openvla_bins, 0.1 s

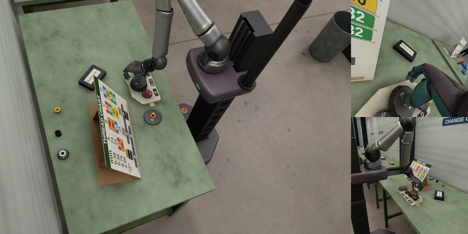R -221 -195 1505, -17 46 87, -90 -43 5, 41, tips 16 17 125, 24 73 125, 6 74 125, -10 40 65, -21 38 59. Base. Camera 1335, 18 -46 -87

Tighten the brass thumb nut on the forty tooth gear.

126 123 130 131 121 115 103 128 128 128 128 128 128 128 128 128 128 128 129 128 128 128 128 128 128
